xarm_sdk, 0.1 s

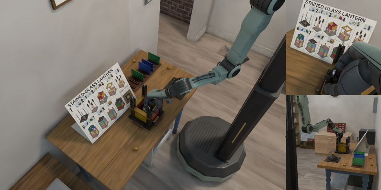R 372 469 177, 3 36 -93, 100 -4 1, 10, tips 21 36 148, 21 76 150, 8 54 76, -14 52 67. Base. Camera -16 1113 1285, 34 -51 -79, -82 -57 1
arm.set_servo_cartesian([372.1, 469.0, 176.6, 179.1, -21.4, 87.9])
arm.set_gripper_position(77)
arm.move_thumb(20.7, 35.9, 148.1)
arm.move_index(20.8, 76.3, 149.7)
arm.move_middle(8.4, 54.4, 75.7)
arm.move_ring(-13.9, 51.7, 67.3)
base.move(0.0, 0.0, 0.0)

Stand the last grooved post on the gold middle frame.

arm.set_servo_cartesian([372.1, 469.1, 176.5, 179.1, -21.4, 87.9])
arm.set_gripper_position(88)
arm.move_thumb(20.7, 34.9, 148.1)
arm.move_index(20.8, 77.3, 149.7)
arm.move_middle(8.4, 54.5, 75.6)
arm.move_ring(-13.8, 51.8, 67.4)
